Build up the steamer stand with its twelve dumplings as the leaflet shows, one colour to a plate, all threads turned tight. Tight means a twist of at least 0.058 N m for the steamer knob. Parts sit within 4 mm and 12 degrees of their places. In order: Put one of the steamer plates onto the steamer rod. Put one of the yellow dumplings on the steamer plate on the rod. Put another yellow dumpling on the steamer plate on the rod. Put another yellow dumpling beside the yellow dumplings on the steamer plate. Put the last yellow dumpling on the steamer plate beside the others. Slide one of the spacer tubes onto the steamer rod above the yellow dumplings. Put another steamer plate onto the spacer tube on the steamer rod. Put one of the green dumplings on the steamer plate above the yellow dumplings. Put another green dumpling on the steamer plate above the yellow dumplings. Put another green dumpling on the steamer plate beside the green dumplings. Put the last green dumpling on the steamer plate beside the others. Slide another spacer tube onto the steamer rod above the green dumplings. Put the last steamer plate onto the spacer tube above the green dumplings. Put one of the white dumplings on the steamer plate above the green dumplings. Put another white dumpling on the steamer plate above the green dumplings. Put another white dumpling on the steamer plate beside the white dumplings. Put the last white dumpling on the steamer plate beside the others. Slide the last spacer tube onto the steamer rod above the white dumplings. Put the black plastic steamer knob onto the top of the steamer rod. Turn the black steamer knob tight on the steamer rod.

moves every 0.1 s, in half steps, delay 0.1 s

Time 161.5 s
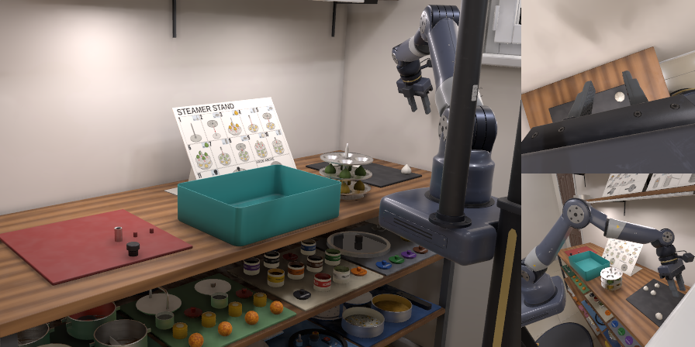C516 R643588771540586533563500422046e621511672

R484562488490482511500
R482570487488476512500
R482574487486472514500
R482572485484472514500
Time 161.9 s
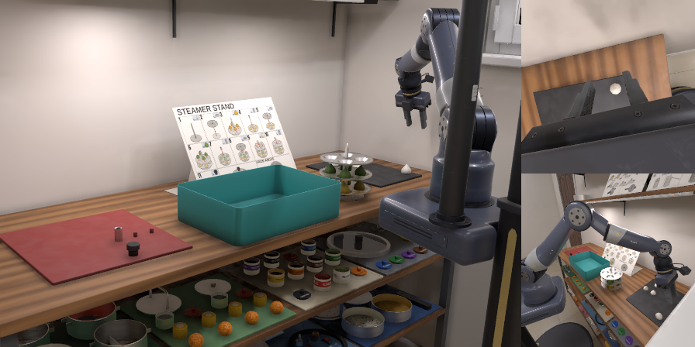C516 R639602769528591531574500433046e623513673

R484570488484472514500
R484572488484472512500
R483574490484474510500
R485570490484476510500
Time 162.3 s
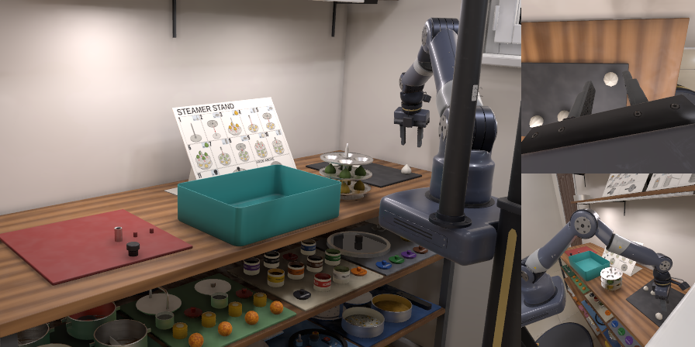C516 R635616767515596524585500448046e625520678

R491556491489482507500
R495540491494490503500
R497518495498496502500
hold
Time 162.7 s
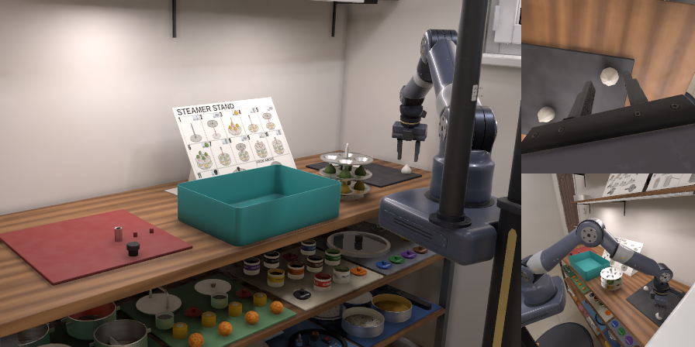C516 R633630765507598517592500460046e626528683

hold
R500498498500500500500
R500498498
R500508498500500500494
R498526498
R498538498
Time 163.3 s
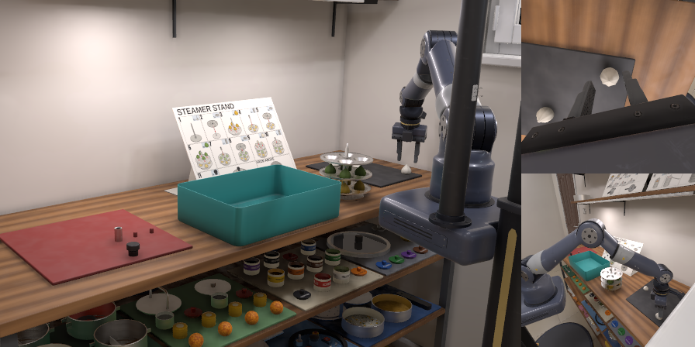C516 R633631765507598516592500460042e626529684

R498534498
R500524498
R500512498
R500506498
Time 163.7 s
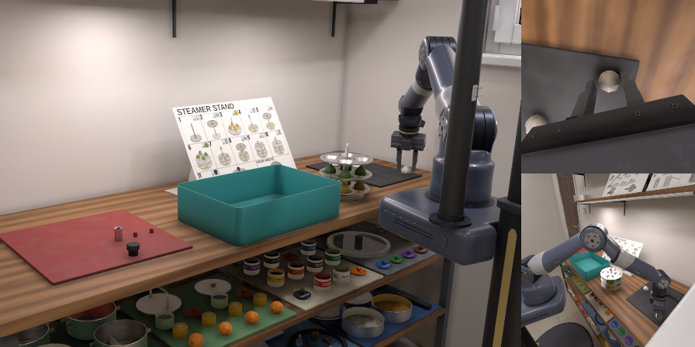C516 R632638765507598516592500460040e626533686

R500500498
hold
R500496498500500500489
hold
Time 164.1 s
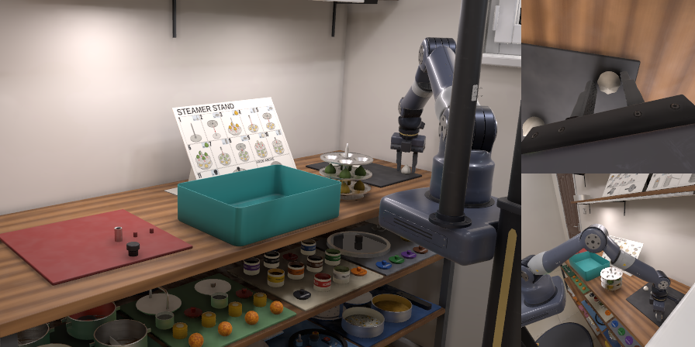C516 R632639765507598516592500460040e626533686

hold
hold
R500498498500500500496
hold
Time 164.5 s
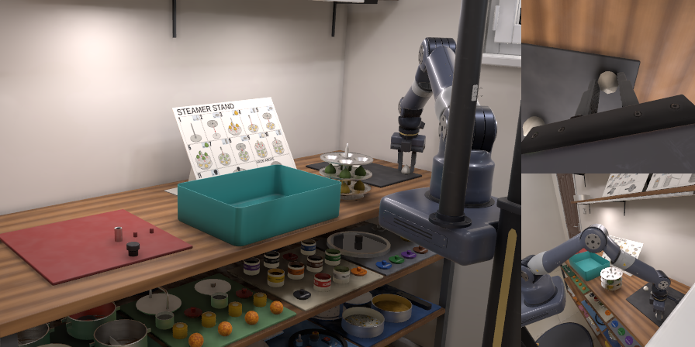C516 R632639765507598516592500460031e626533686

hold
hold
R497476492
R491452479
R476442452500498500500
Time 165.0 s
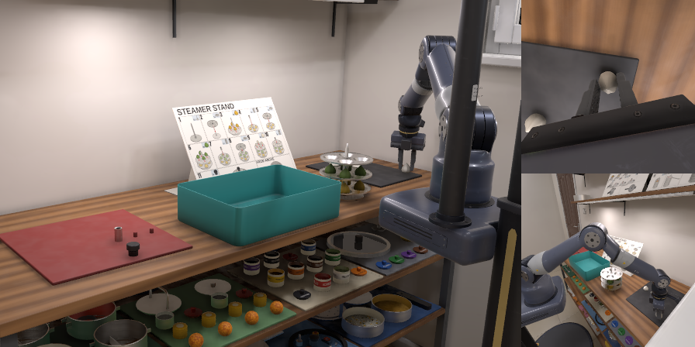C516 R632637764507598516592500460029e626532685

R464446428
R455450417
R452452412500498500500
R450456410
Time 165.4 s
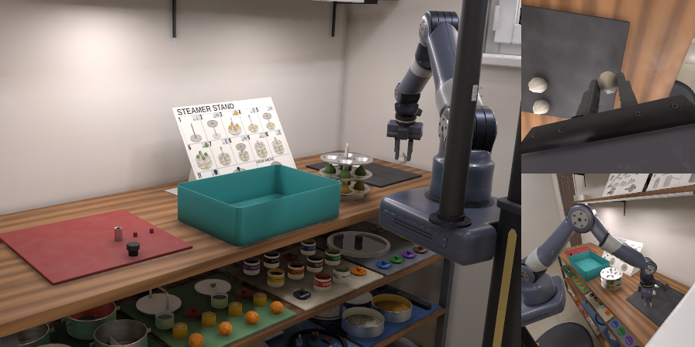C516 R624624748507598517592500461029e622515675

R450458408
R448460408498498500500
R448460410
R446462410500498502500
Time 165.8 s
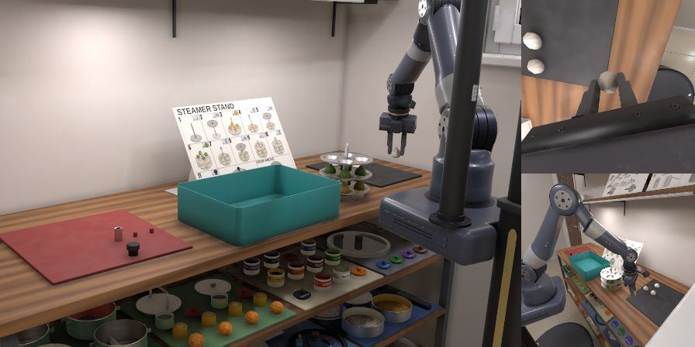C516 R612615729507598517593500463029e617501661

R444464409500498502500
R444466411498498500500
R442468413498498500500
R435472414
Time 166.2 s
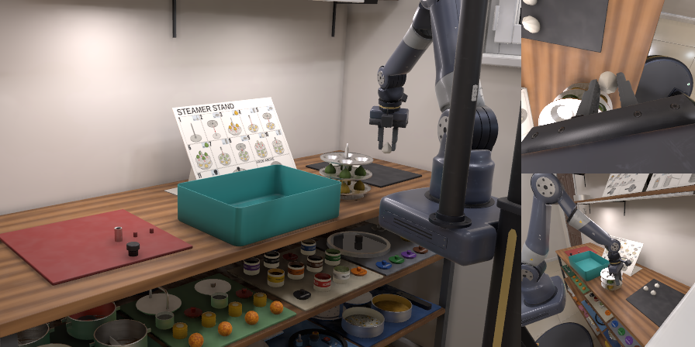C516 R600608709506598517593500464029e613491645

R431476418498498500500
R424480425
R418488434500498502500
R413500456
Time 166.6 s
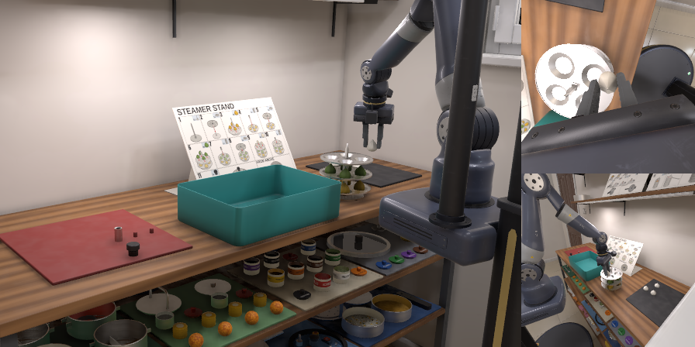C516 R584603692506598517594500465029e609486631

R412510478
R430514498
R454514508
R479508507
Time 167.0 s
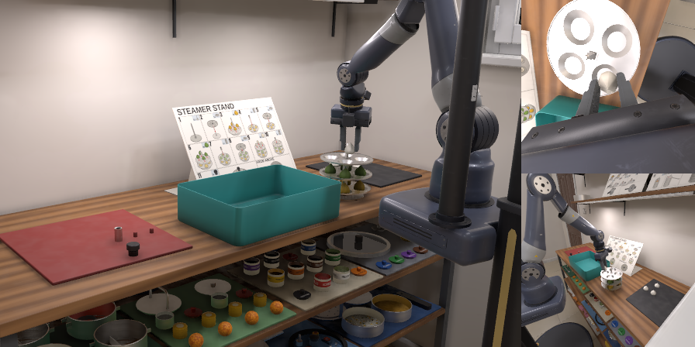C516 R568605688506598517594500465029e602487631

hold
hold
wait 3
R502500502
R504500503
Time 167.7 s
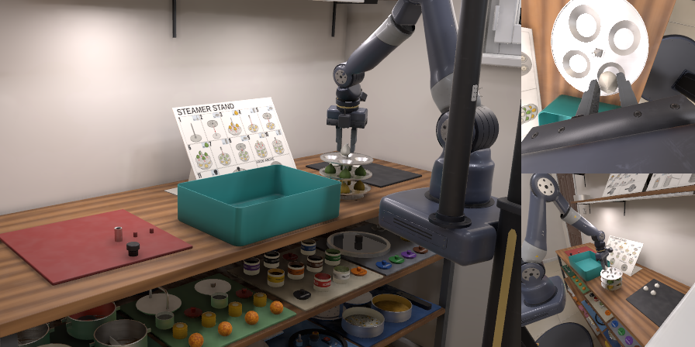C516 R566606688506598517594501466029e600488632

hold
hold
hold
R505512497
R507524495
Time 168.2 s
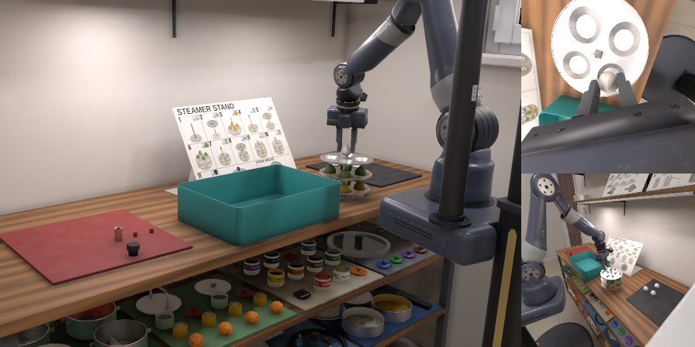C516 R566606689506598517594501466029e600488633

R505526497
R502522498
R500514500
R502508500500500500512
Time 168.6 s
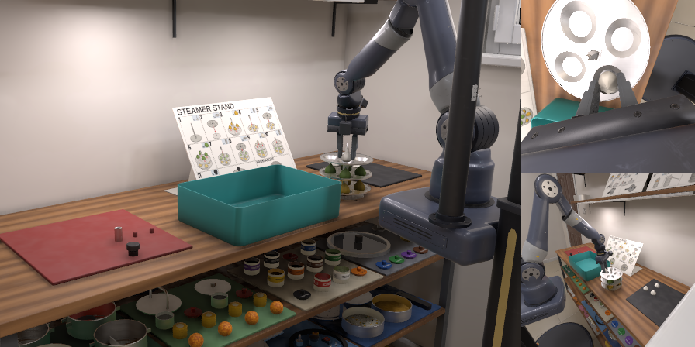C516 R567611688506598517594501466029e598490635

hold
hold
hold
hold
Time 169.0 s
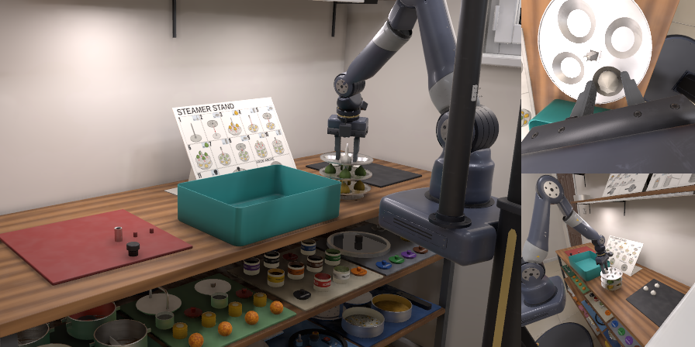C516 R567612688506598517594501466041e597490636

hold
R499476496
R499452496
R502436512500498500500
R509432538
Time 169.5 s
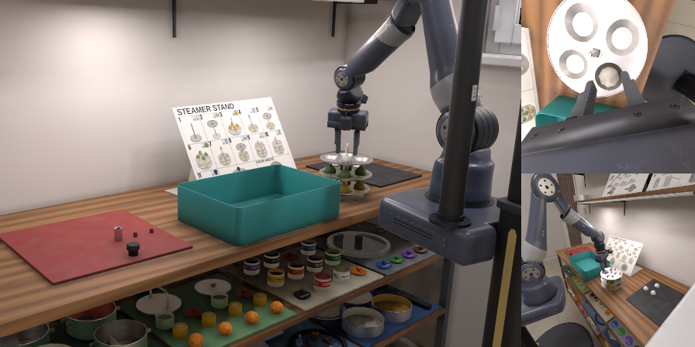C516 R567606688506598517594501466041e600488633

R515452567498494500500
R520480588498492500500
R523504598500490500500
R523516598502490500505
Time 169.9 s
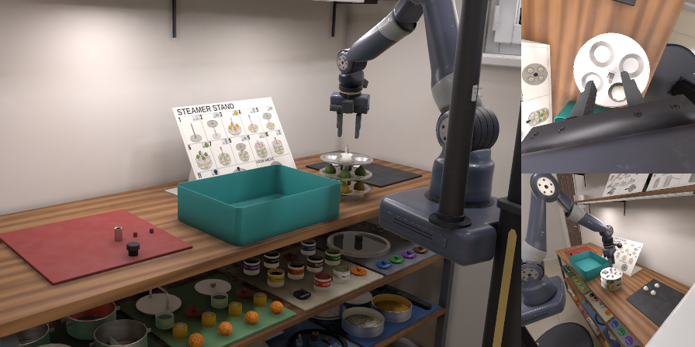C516 R570598704505599516596500470041e603489635

R521526596502488500500
R519532594502488500500
R517538591502488500500
R518544585500488500500
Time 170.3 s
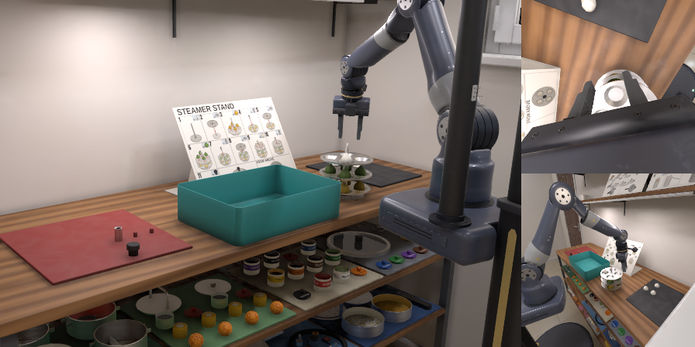C516 R574603723503599517598500478046e601497650

R518550585500488500500
R517554583502488500500
R513556577502490500500
R512558574502492500500
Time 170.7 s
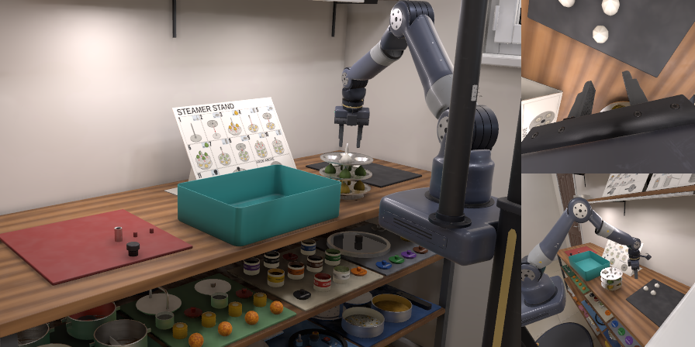C516 R578615744502599517599500488046e600509666

R511556568502494500500
R510552558502496500500
R508540544
R504526529
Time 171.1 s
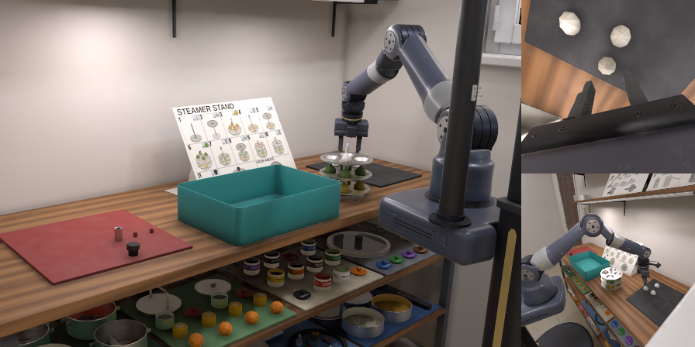C516 R580627758501599517600500492046e600525678

R502512514
hold
hold
hold
hold
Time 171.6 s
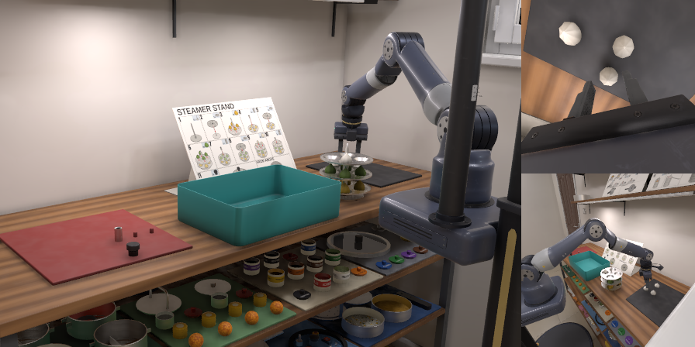C516 R580630761501598517600500492046e600530681

hold
R498498498
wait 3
R500518498500500500494
R498536498
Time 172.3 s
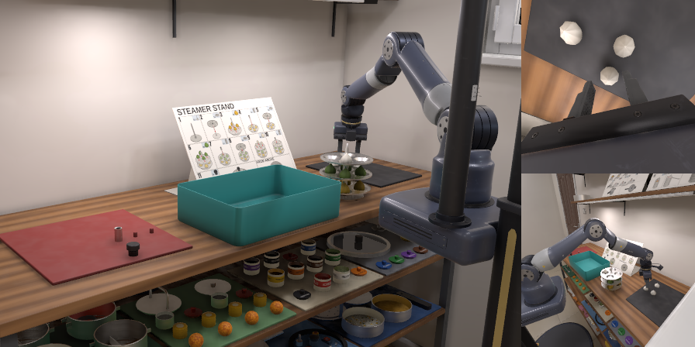C516 R580630761501598517600500492046e600530681

R498540498
R500528500
R502518500
R502508498
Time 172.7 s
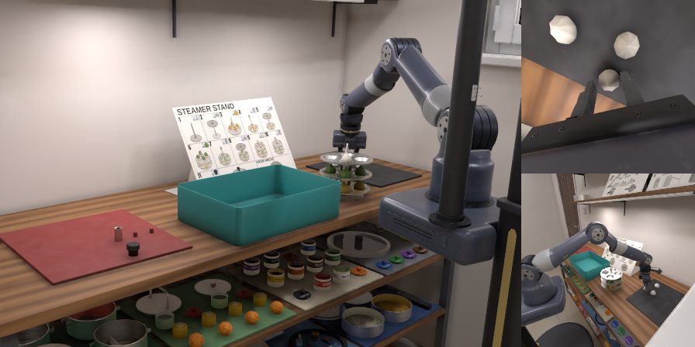C516 R579638761501599517600500492040e600534683

R500502498
hold
R500498498500500500489
hold
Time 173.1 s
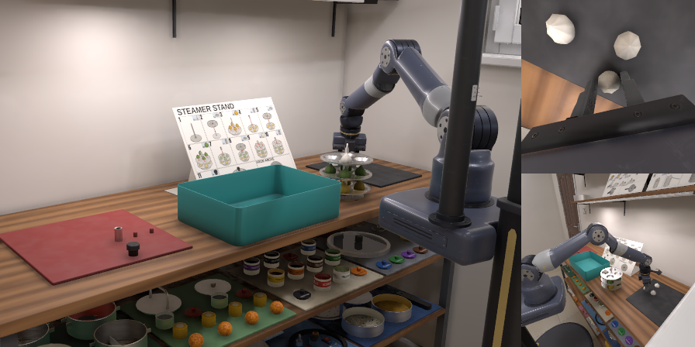C516 R579639761501598517600500492040e599535683

hold
hold
hold
hold
R500474498
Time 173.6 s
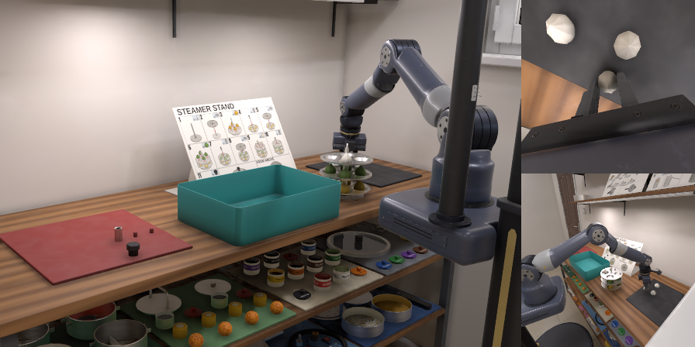C516 R579639761501599517600500492030e599535683

R499448490
R496428469500498500500
R493420447500496500500
R491422432
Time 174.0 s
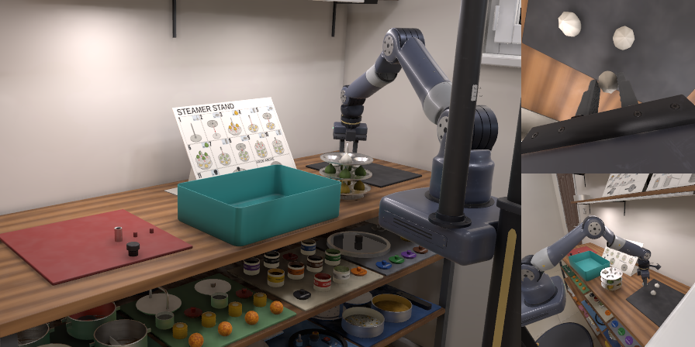C516 R579627757501598517600500493029e600527679

R491428422500496500500
R488432413
R488440411498496500500
R487448405498496500500
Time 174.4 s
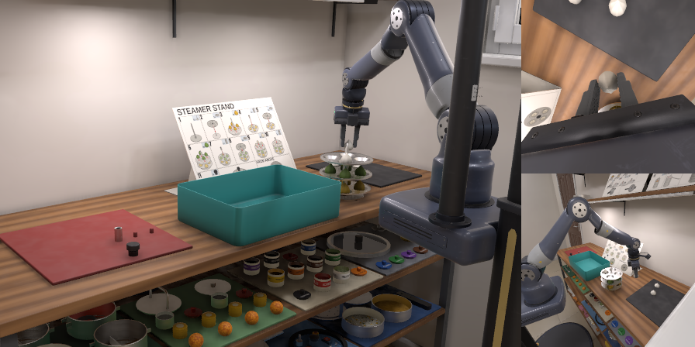C516 R576612739500598518600501496029e601509665

R485458403500496500500
R485474407
R486490415498498500500
R485502435
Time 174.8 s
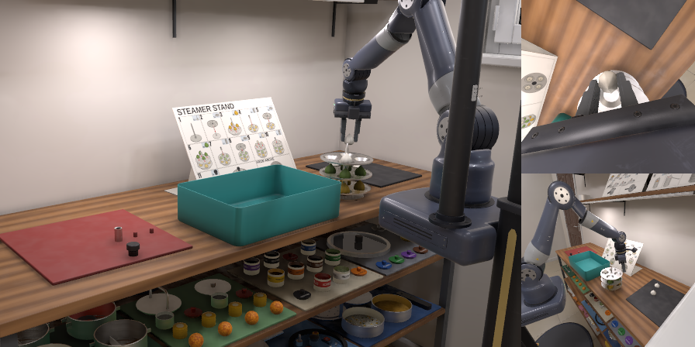C516 R573605719500598518600500498029e602496650

R488508456498498500500
R495508477
hold
hold
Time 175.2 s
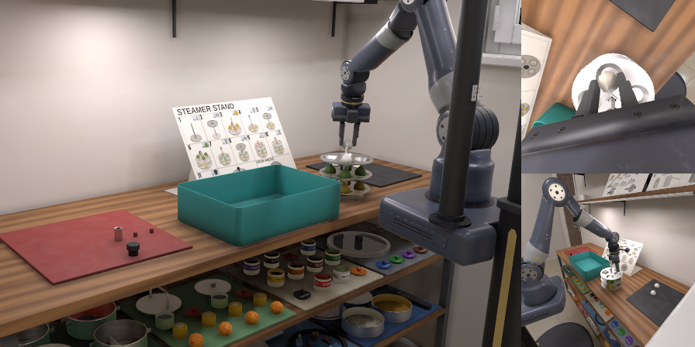C516 R571606711500598517600500499029e601493645

hold
hold
hold
R502498500
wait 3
R502512498
R503526496
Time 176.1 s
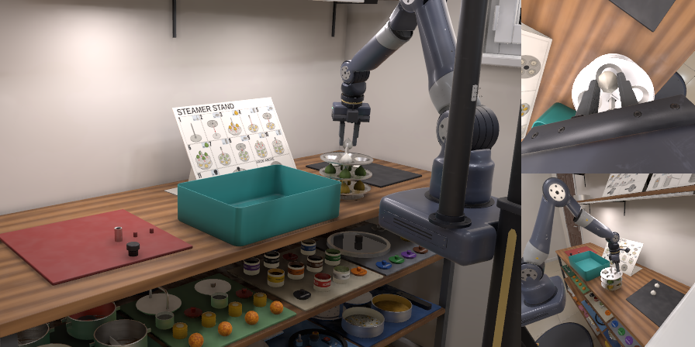C516 R571606711500599517600500499029e601493645

R500528498
R500522498
R502514498
R502508498500500500511
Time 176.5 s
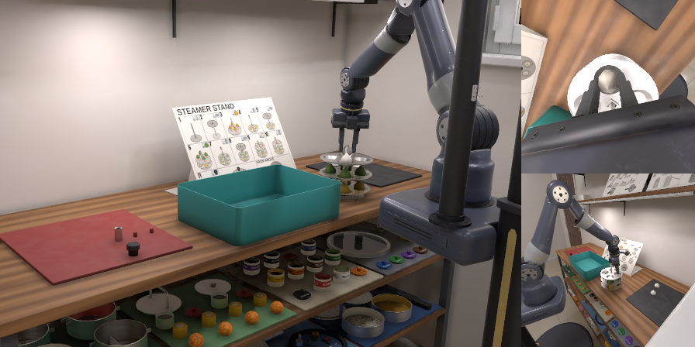C516 R571611711500599517600500499029e600495647

hold
hold
hold
hold
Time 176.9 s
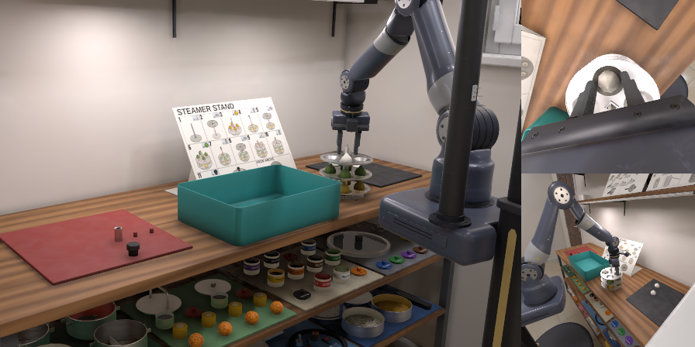C516 R571613711500599517600500499040e599496648

hold
R503474494
R502452498
R507456533500498500500
R514476573500494500500
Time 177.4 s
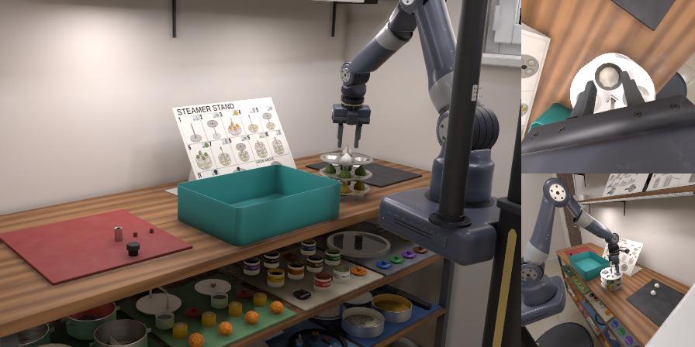C516 R571606711500598517600500500040e601494645

R519498594500492500500
R523516598500490500500
R527530597500490500500
R529536595502490500505
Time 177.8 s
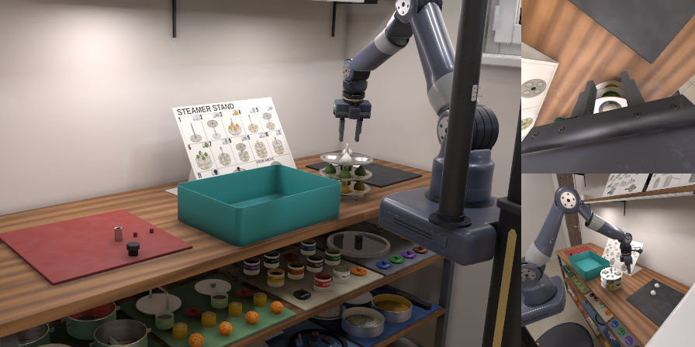C516 R575607732499599517600500506040e602500656

R532540589502490500500
R534546588502490500500
R535550582502490500500
R533552579502490500500
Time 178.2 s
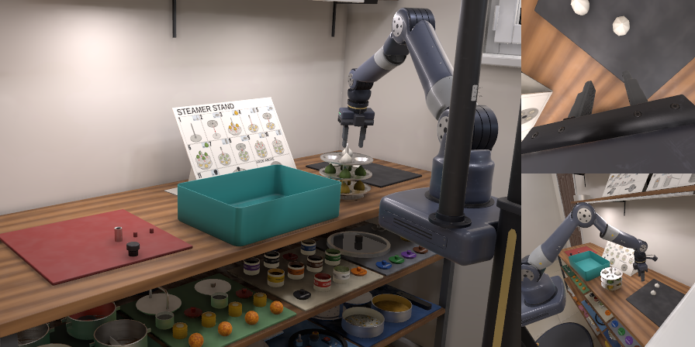C516 R582617752498599517599500514045e603514671

R532550573502492500500
R529544565502494500500
R523534550
R517524535
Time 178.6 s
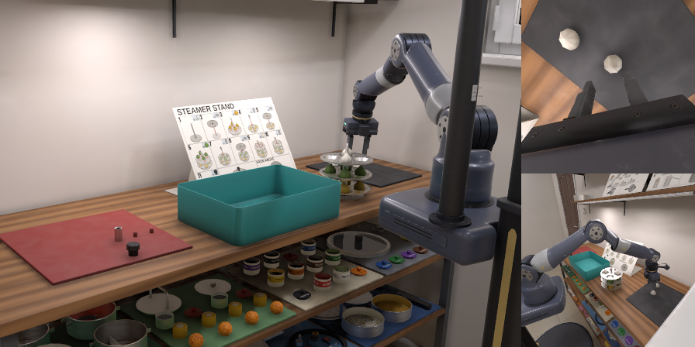C516 R589628768497599517598500519045e606531683

R508510515
R502502502
hold
hold
hold
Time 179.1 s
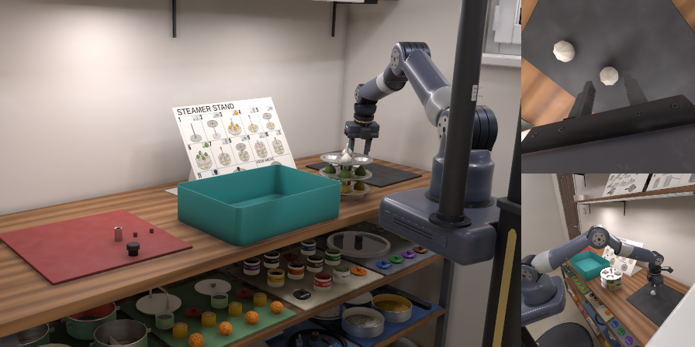C516 R590630771497598517598500519045e607537686

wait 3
R500516500500500500494
R498534500
R498538498
R500530498
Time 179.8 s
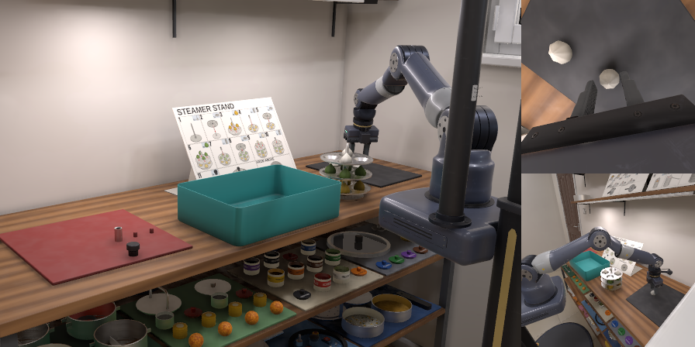C516 R590635771497598517598500519039e607539687

R502520498
R502510498
hold
hold
